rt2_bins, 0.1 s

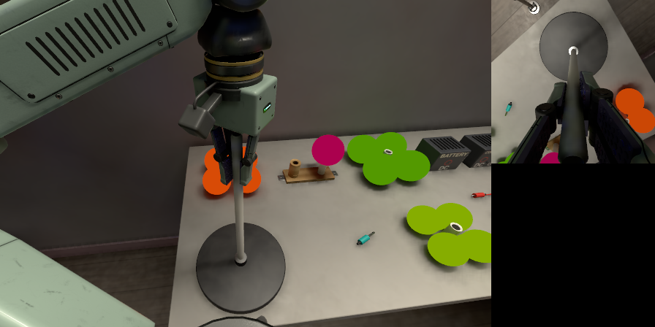R 491 -24 322, 0 0 -100, 60 80 -1, 14. Base. Head -6 42. Camera 239 -9 565, 74 -8 -67, -11 -99 0

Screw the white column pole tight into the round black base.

0 129 128 128 128 129 105 235 128 128 128 128 128
